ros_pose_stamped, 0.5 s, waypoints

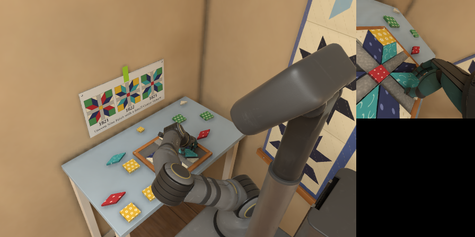R 399 -116 866, 0 1 -100, 6 -100 -1, 35, tips 13 15 105, 18 63 105, 4 63 105. Base. Camera -133 481 1691, 55 -55 -63, -70 -71 1
pose: {position: {x: 0.3988, y: -0.1158, z: 0.8657}, orientation: {x: -0.999, y: -0.032, z: -0.002, w: 0.003}}
gripper: {position: 0.0351}
thumb: {thumb_x: 0.0132, thumb_y: 0.0154, thumb_z: 0.1045}
index: {index_x: 0.0181, index_y: 0.0628, index_z: 0.1051}
middle: {middle_x: 0.0037, middle_y: 0.0633, middle_z: 0.1054}
base: {forward: 0.0000, left: 0.0000, turn_left: 0.000}

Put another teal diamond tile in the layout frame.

pose: {position: {x: 0.3970, y: -0.1194, z: 0.8603}, orientation: {x: -1.000, y: -0.021, z: 0.001, w: -0.001}}
gripper: {position: 0.0205}
thumb: {thumb_x: 0.0131, thumb_y: 0.0233, thumb_z: 0.1035}
index: {index_x: 0.0179, index_y: 0.0574, index_z: 0.1042}
middle: {middle_x: 0.0038, middle_y: 0.0600, middle_z: 0.1042}
base: {forward: -0.0002, left: 0.0001, turn_left: 0.000}
